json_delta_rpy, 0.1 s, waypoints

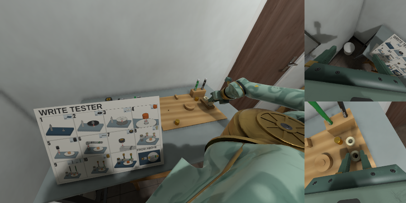R 227 -694 73, 43 -37 -82, -66 -75 -1, 29. L 320 390 409, 68 -9 -73, -8 -100 5, 110. Base. Head -43 41. Camera 122 -58 499, 56 -51 -65, -68 -73 0

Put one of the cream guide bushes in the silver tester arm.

{"right": {"position": {"x": 7.1, "y": 6.6, "z": 29.1}, "rotation": {"roll": 0.2, "pitch": 0.1, "yaw": -0.2}, "grip": 0.00}, "left": {"position": {"x": 0.0, "y": 1.0, "z": 0.0}}, "base": {"forward": 0.1, "left": 0.5, "turn_left": 0.0}, "head": {"pan": 0.4, "tilt": 0.0}}
